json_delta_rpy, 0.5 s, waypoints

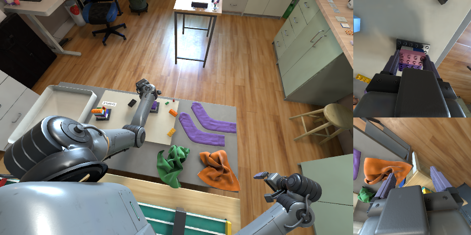R 530 -210 195, 0 0 -100, 0 -100 0, 94. L 349 594 60, 0 0 -100, 67 75 0, 62. Base. Head 53 64. Camera 197 50 910, 26 35 -90, 80 -60 0

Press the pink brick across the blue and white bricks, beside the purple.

{"right": {"position": {"x": -0.2, "y": 0.1, "z": 0.0}}, "left": {"position": {"x": 0.8, "y": -0.4, "z": -4.2}, "grip": 0.79}, "base": {"forward": -0.1, "left": 0.0, "turn_left": 0.0}}
